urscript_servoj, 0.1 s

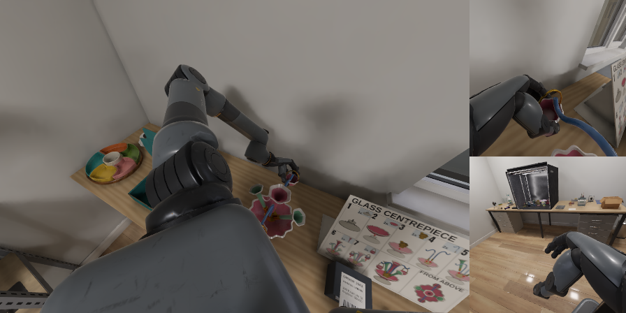R joints 119 11 -132 134 -65 64 86, 179 -224 295, 41 -51 -75, -79 -62 -1, 68, tips 16 4 123, 27 89 125, 6 89 125, -13 40 66. L joints 37 93 -80 98 -138 -12 -83, 486 336 193, 19 -64 -74, -96 -28 0, 44, tips 17 -14 124, 26 -75 125, 6 -75 125, -14 -43 56. Torso joints 826. Base. Head 65 48. Camera 84 72 799, 28 61 -74, 91 -42 0
servoj([2.0718, 0.1888, -2.3096, 2.3319, -1.1383, 1.1176, 1.4994]) # right
rq_move(74) # right
set_thumb([0.016, 0.004, 0.123]) # right
set_index([0.027, 0.089, 0.125]) # right
set_middle([0.006, 0.089, 0.125]) # right
set_ring([-0.013, 0.040, 0.066]) # right
servoj([0.6515, 1.6199, -1.4032, 1.7074, -2.4137, -0.2122, -1.4447]) # left
rq_move(138) # left
set_thumb([0.017, -0.014, 0.124]) # left
set_index([0.026, -0.075, 0.125]) # left
set_middle([0.006, -0.075, 0.125]) # left
set_ring([-0.014, -0.043, 0.056]) # left
set_torso([0.826])
set_base([0.000, 0.000, 0.0000])
set_head([1.1355, 0.8383])

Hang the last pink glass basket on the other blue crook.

rq_move(72) # right
set_thumb([0.017, 0.003, 0.123]) # right
set_middle([0.006, 0.089, 0.124]) # right
servoj([0.5885, 1.6452, -1.3531, 1.7496, -2.3541, -0.2086, -1.5174]) # left
rq_move(177) # left
set_thumb([0.018, -0.031, 0.122]) # left
set_index([0.025, -0.066, 0.123]) # left
set_middle([0.006, -0.068, 0.122]) # left
set_ring([-0.013, -0.043, 0.056]) # left
set_base([0.000, 0.000, -0.0005])
set_head([1.1342, 0.8383])
